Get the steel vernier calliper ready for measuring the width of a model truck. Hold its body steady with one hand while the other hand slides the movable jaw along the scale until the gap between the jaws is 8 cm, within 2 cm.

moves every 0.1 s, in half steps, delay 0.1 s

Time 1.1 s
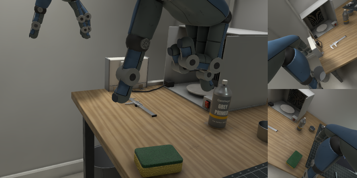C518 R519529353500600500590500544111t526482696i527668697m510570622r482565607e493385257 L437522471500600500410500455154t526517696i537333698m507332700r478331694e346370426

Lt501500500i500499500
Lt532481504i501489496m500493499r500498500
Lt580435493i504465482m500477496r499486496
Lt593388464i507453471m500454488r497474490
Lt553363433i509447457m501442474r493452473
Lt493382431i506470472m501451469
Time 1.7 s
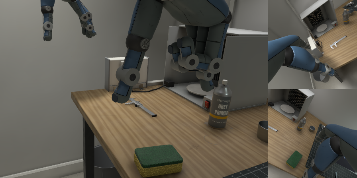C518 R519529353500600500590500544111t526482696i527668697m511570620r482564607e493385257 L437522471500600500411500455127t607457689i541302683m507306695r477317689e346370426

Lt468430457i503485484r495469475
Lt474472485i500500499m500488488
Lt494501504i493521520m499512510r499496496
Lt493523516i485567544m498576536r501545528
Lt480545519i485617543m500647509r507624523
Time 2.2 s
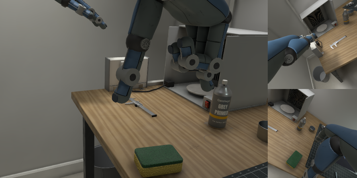C518 R519529353500600500590500544111t526482696i527668697m511570620r482564607e493385257 L437522471500600500411500455046t599340623i545277661m508259667r470271658e346370426

Lt460561509i493621521m504647446r511653462
Lt451564491i499576501m505588427r510607419
Lt464543489i502532495r505539436
Lt481523493i500506499m501504487
Lt490505494i501505499m500501491r500500491
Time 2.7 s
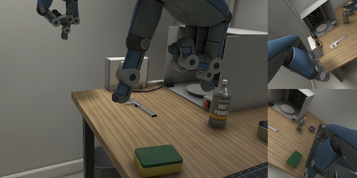C518 R519529353500600500590500544111t526482696i527668697m511570620r482564607e493385257 L437522471500600500410500455000t550422638i530414701m511429629r482436615e347370426

L500496498t498503498r500499493
Lt498503498i500505499
R498498500t500505501i499487502 L502496496t498502498
R499500518504500502500t500511502i499480503 L518502489502502498500t498500497i500503499
R499506544506498502500t500514501i500483501 L539508483502504498500t498499498i501504499
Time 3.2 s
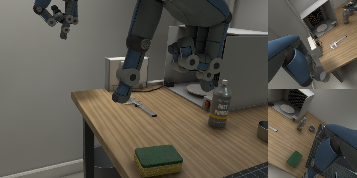C518 R519529353500600500590500544108t527483697i527664698m511570620r482564607e493385257 L437522471500600500410500455000t540430631i531419700m511430620r482436607e346370426

R502512578510498506500t500511501i500488500 L569518474504508498500t498499498
R503520602514496506500t500508500i500489500 L591524469504510496500
R504524616516498507500i500488500 L601532465506510494500
R502528620518496505500t500504499i500488500 L603534465506510494500
R502530620518498505500t500509500i500488500 L601538463506512492500
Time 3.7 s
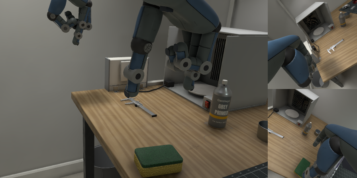C518 R520533371495600506589502546078t526500698i526638700m511570620r482564607e494394265 L453527467502600502408502461000t537429629i532423699m511430620r482436607e362373427

R502534618520496505500t500512500i500488497 L601540463506512492500
R502540616520498505500t500512500i501488491 L597548463506512492500
R504548614522498505500t500510500i503488483 L597552465506512492500
R505556610522498505500t500511500i504489483 L593558465506512492500
R503564606522498505500t500511500i503490489 L589562467506510490500
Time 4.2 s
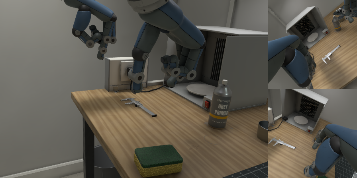C518 R520542399488598517588503548053t526515698i528617690m511570620r482564607e493413278 L475538460505600505405506469000t537429629i532423699m511430620r482436607e385382426

R503572598522498503500t501511495i502490495 L583568467506510490500
R503580590522498503500t502511490i501493499 L579574471506510490500
R503588580520500503500t502511484i500494500 L571578474506512492500
R502586568520500503500t501511482i500495500 L561576476506510492500
R501572546516500501500t500509488 L543560483504508494500
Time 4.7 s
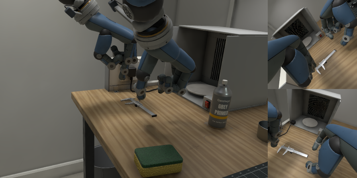C518 R520560422481594528586502551027t529534688i532603679m511570620r482564607e489441289 L495555454510599508403511478000t537429629i532423699m511430620r482436607e403398425

R501550528514502500500t500508494 L528542487504504494500
R500524512510502498500t500507499 L514516492
Rt501506500 L504502494502502496500
Rt501503500
Rt501504499i501497499m500500498r500500498 L500496498
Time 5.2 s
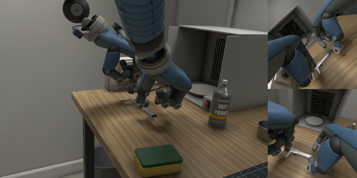C518 R521571430479591534585500552012t529547676i532600678m511570620r482564607e483458293 L502565452513599509403514482000t537429629i532423699m511430620r482436607e410408425

R494496492t500503500i500499500m500500499r500501500
R494496492t500502499i500498499r500500499
Rt500504498i500496498m500500496r500501496
Rt500501500i500501500m500500501r500500501
hold
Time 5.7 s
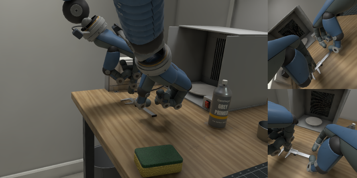C518 R521571430479591535586500551006t530551675i532597677m511570618r482565605e483458293 L502565452513599509403515482000t537429629i532423699m511430620r482436607e409408426

L498494494
L498492492
Rt500499500 L498490492
hold
hold
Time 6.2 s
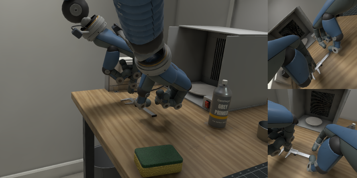C518 R521571430479591535586500552007t530551676i532599678m511570619r482565607e483458293 L502564451514599509403515483000t537429629i532423699m511430620r482436607e409408425

hold
hold
R494502494 L502502498
R496512494 L502506500
R496526496 L502516502
R496534496 L502520504
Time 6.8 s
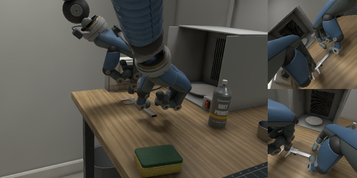C518 R521573430479591535586500552008t530551676i532599678m511570619r482565607e483460294 L502565452513599509403515483000t537429629i532423699m511430620r482436607e409408426

R494530496 L502518500
R494520492 L502512498500498498500
R496506492 L500502496
hold
R494494492
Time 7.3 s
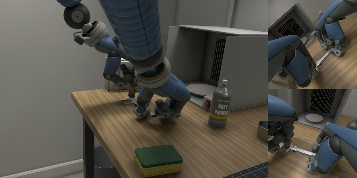C518 R521579431479591535586500552008t530551676i532599678m511570619r482565607e479467294 L503569453514599509403515482000t537429629i532423699m511430620r482436607e410412426

R492494490500500500500t500505500i500497500
Ri500496500
R494494492t500505500i500496500
Rt500503500i501496500
Ri501496500
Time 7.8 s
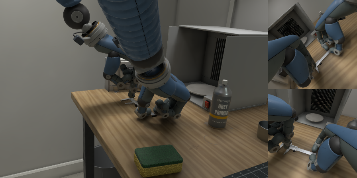C518 R521580431479591535586500552001t530556676i532595678m511570619r482565607e479468295 L503569453514599509403515482000t537429629i532423699m511430620r482436607e410412426

Rt500502500i501496500
Rt500503500i500496500
R492492490t500503500i500496500
Rt500500499i500499499
Rt501504498i501496498m500500497r500500497
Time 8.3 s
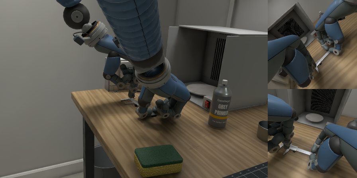C518 R521580431479591535586500552000t530558677i533591679m511570619r482565607e479469295 L503569453514599509403515482000t537429629i532423699m511430620r482436607e410412426

Rt501507496i501493496m500499495r500500495
Rt501509496i501492496m500499495
Rt501510496i501491496m500500495r500500495
Rm500500495r500500495
R494494490m500500495
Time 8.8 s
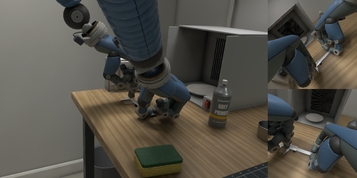C518 R521580431479591535586500552000t529557676i533591679m511569613r482565600e479468295 L503569453514599509403515482000t537429629i532423699m511430620r482436607e410412426

Rm500500495r500501496
Rm500500495r500501496
Rm500500495r500501496
Rm500501496r500501496
hold
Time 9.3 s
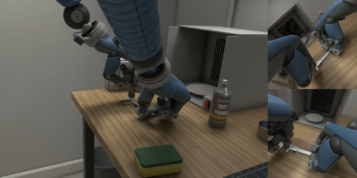C518 R521580431479591535586500552000t529557676i533591679m511570605r482566594e479469295 L503569453514599509403515482000t537429629i532423699m511430620r482436607e410412426

Rm500502497r500502497 L500498496
L498508494
L496518492
L496528492
L498526494
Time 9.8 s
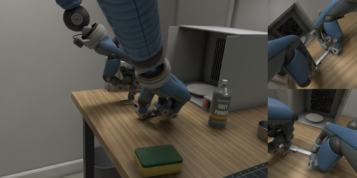C518 R522580431479591535586500552000t529557676i533591679m511572601r482568590e479469295 L502572452513599509403515482000t537429629i532423699m511430620r482436607e411414426

L502516492
L506504488
L507504478
L513502470
L515502464
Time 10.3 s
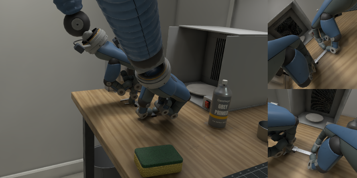C518 R522580431479591535586500552000t529557676i533591679m511572601r482568590e479469295 L504574450514599509403516482000t537429629i532423698m511430620r482436607e413417426

L519498461i499500500
L519496461
L519496463
L515496470
L511496478
